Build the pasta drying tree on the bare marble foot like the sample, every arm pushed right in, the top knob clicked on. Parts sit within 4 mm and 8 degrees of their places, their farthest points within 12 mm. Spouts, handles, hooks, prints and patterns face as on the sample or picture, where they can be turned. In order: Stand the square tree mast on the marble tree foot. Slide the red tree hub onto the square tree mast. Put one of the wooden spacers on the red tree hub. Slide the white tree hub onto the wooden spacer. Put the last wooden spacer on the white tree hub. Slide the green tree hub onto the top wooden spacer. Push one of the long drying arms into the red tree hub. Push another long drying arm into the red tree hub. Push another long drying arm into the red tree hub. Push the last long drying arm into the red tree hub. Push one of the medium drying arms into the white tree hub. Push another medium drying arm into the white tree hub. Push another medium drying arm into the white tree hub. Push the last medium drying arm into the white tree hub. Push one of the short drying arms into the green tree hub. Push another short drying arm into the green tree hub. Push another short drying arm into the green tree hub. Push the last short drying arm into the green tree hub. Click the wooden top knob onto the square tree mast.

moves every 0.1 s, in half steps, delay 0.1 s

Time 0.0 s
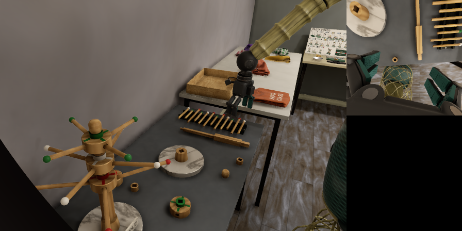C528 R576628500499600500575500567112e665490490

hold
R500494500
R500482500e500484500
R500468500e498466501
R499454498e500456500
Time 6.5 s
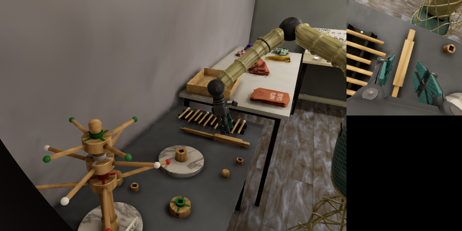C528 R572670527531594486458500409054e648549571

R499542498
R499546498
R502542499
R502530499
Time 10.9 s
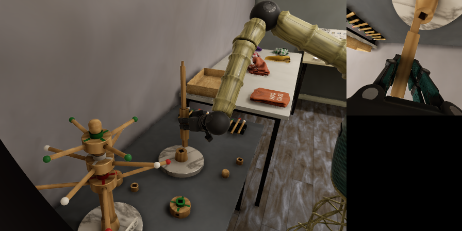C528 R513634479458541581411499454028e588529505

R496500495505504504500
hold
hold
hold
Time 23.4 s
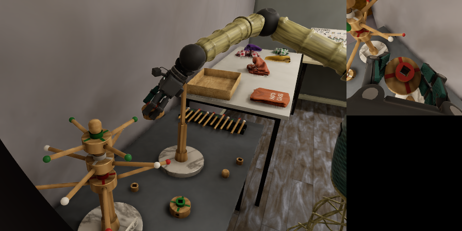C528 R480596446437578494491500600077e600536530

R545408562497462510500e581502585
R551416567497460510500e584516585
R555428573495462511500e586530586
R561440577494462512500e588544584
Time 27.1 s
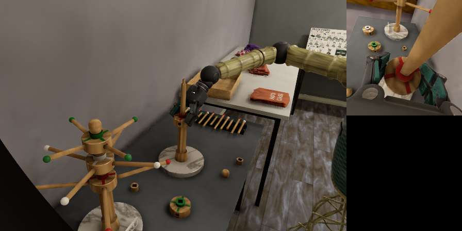C528 R509628480445566449433500574077e642579572

hold
hold
hold
hold
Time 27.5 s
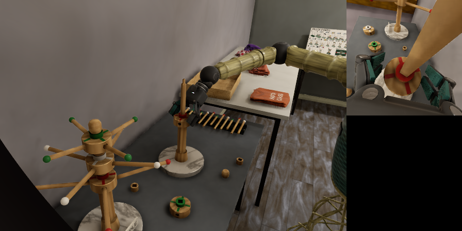C528 R509629480445566449432500574096e642580572

R506496505
R515490514
R528484524e533500518
R538480532e547498520
R548484532500496500500e555504522
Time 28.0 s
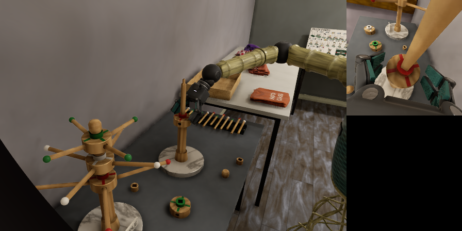C528 R512627483445566449433500574096e646579574

R557494531500492500500
R571514523500486500500
R578532513500476500460
R586548502500466500460e557546513
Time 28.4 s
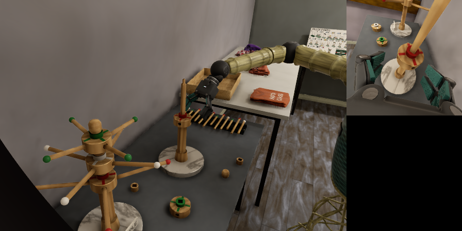C528 R525626489448566446428500570096e660581579

R591560496499458498460e551556510
R593566489500450497500e541558505
R593568485500446497500e527556500
R592572483499448498500
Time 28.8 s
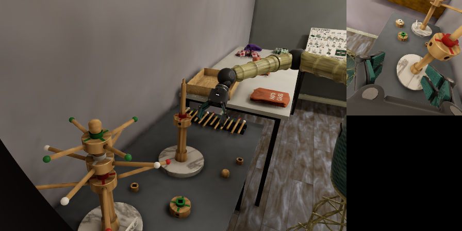C528 R545638489466567434411500545096e671591581

R589574483499450498473
R587574484500456500500
R584578484500462500500e518534497
R578572485502468499500e518532497
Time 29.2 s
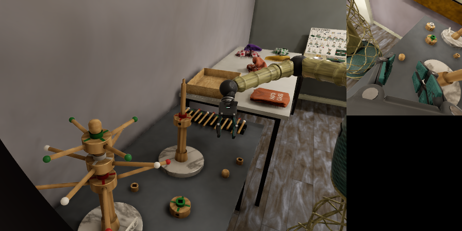C528 R564654486492567426401500511055e676600581

R565560490500474497500e516526498
R544542493499482498500e508518497
R525528494500490500500e503512498
R512514496
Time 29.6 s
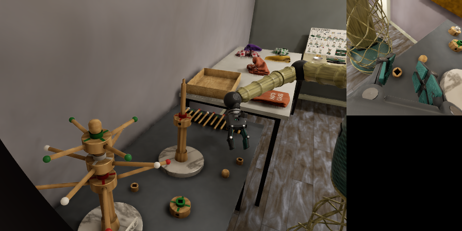C528 R579667484506566425400500492055e680606581

R503504498502498499500
hold
hold
hold
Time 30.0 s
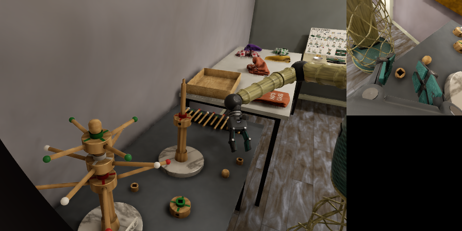C528 R580669483508567426401500489055e680606580

hold
R500506497
R502516496
R503530493
R502540489
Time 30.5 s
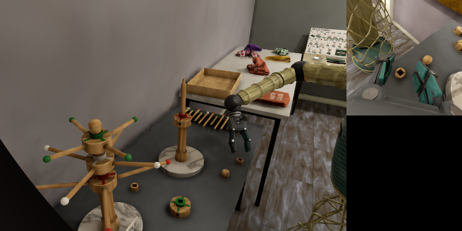C528 R580671483508567426401500489055e679607580

R502542489
R501536492e495522494
R500526493
R501516494
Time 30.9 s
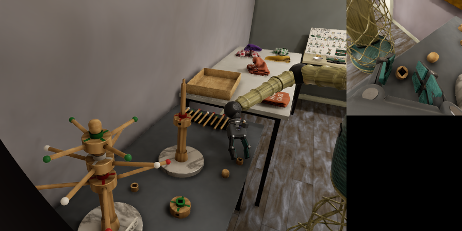C528 R581679481508567426401501489055e678611579

R500508497
hold
hold
R499498498500500500460
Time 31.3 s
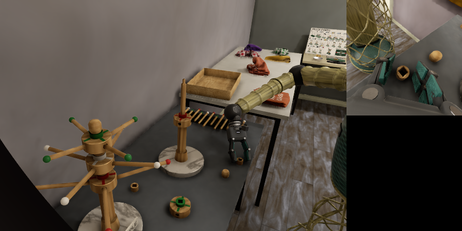C528 R581682480508567426401501489055e678612579

R499498498500500500460
R500500500500500500460
R500500500500500500461
hold
